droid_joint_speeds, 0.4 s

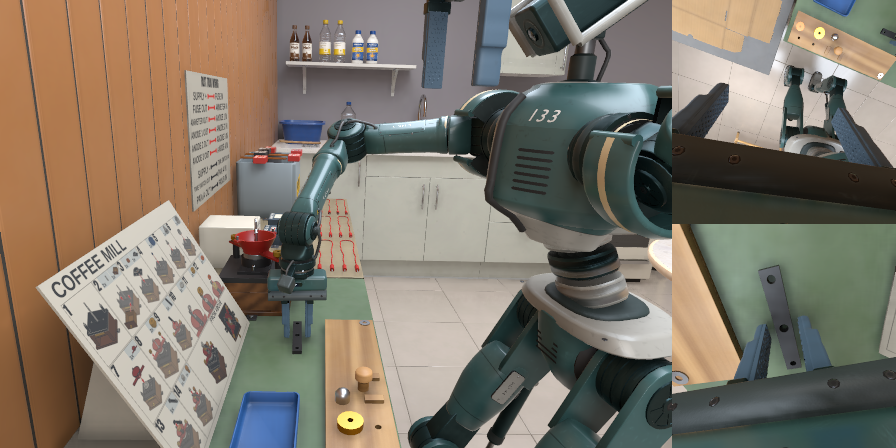R joints 86 28 -116 90 -94 62 -21, 463 -131 779, -1 0 -100, 100 -8 0, 30. L joints 146 52 -105 100 -51 113 -129, 350 261 1249, 0 0 -100, 0 -100 0, 110. Torso joints 385. Base. Camera 533 688 1224, -16 -95 -26, -99 16 3

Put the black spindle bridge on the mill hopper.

[-0.03, -0.01, -0.01, -0.02, -0.01, -0.02, 0.00, 0.72, 0.00, 0.00, 0.00, 0.00, 0.00, 0.00, 0.00, 0.00, 0.000, 0.000, 0.000, 0.000]
